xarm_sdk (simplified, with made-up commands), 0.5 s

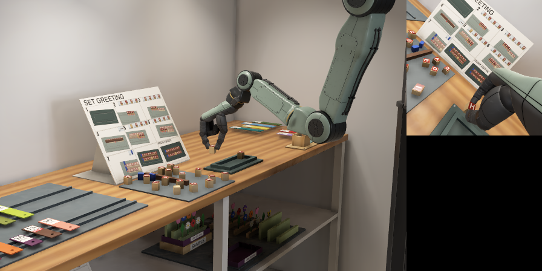R 494 -377 937, 1 0 -100, 89 -45 0, 5, tips 20 39 148, 21 74 150, 8 53 78, -14 50 69. Base. Camera 586 1801 1419, -3 -98 -20, -100 2 1
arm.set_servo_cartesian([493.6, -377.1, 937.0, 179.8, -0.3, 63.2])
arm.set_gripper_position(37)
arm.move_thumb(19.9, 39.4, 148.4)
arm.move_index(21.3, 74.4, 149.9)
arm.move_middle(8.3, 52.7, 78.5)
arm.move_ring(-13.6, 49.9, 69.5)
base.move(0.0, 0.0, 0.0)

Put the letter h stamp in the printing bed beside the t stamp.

arm.set_servo_cartesian([405.5, -466.2, 922.3, 179.8, 0.0, 53.7])
arm.set_gripper_position(0)
arm.move_thumb(20.2, 43.9, 146.8)
arm.move_index(21.9, 70.1, 148.2)
arm.move_middle(8.2, 52.7, 79.1)
arm.move_ring(-13.6, 50.0, 69.4)
base.move(0.1, 0.0, 0.0)
